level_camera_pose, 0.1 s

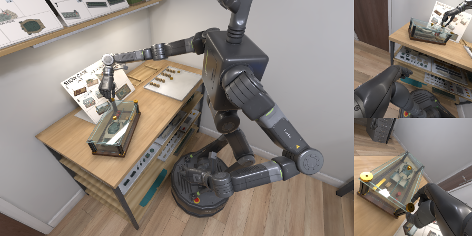R -396 675 860, -2 100 -4, -9 -4 -100, 18, tips 15 24 124, 15 69 125, 6 45 72, -10 41 64, -22 41 58. L 90 750 438, 14 66 74, 98 -21 1, 96, tips 15 12 123, 21 -106 124, 4 -106 125, -13 -107 122, -28 -104 102. Base. Camera 804, 0 70 71, 100 -1 0
R401669465498600496491496400018t500500500i500500500m500500500r500500500l500500500 L522687360514566574598479501096t500500500i500500500m500500500r500500500l500500500 B500500500

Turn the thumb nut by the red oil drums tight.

R401667466498600497491497400018i499499500m500499501r500499501l500499501
